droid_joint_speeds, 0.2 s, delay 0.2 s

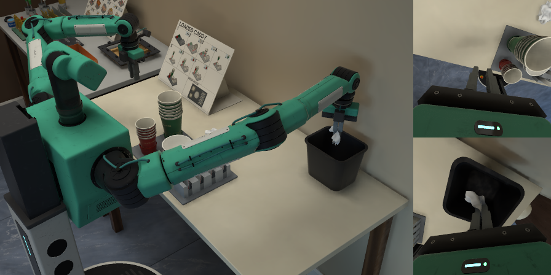R joints 109 29 -123 40 -62 89 -25, 785 -409 191, 0 0 -100, 52 -86 0, 2. L joints 133 62 -111 120 115 -96 56, 449 304 262, 0 0 -100, 1 -100 0, 18. Torso joints 533. Camera -394 -1207 1191, 50 64 -59, 77 -64 -5

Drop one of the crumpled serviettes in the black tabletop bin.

[-0.15, 0.01, 0.01, 0.05, -0.03, -0.17, 0.03, 1.00, 0.00, 0.00, 0.00, 0.00, 0.00, 0.00, 0.00, 0.84, 0.000]
